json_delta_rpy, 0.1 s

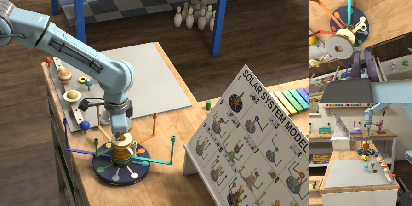R 552 -206 204, 0 0 -100, -19 -98 0, 12. Base. Camera 239 -1226 1236, 29 70 -66, 94 -35 4

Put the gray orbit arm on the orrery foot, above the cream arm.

{"arm": {"position": {"x": 0.0, "y": -0.1, "z": -4.7}, "grip": 0.00}}
